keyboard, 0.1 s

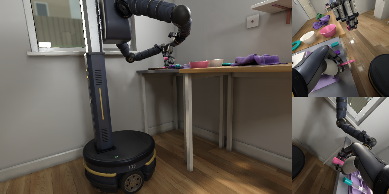R 158 -62 1280, -19 94 27, -56 -33 76, 15, tips 15 30 125, 24 59 126, 6 60 125, -10 43 56, -22 42 51. L 175 4 1424, -22 94 -27, -59 9 80, 0, tips 15 -35 124, 16 -56 126, 7 -44 74, -10 -40 66, -21 -39 59. Base. Camera 807, -1 17 98, 100 6 0

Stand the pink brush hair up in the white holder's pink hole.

R> x15 L> thumb 0 1 -1
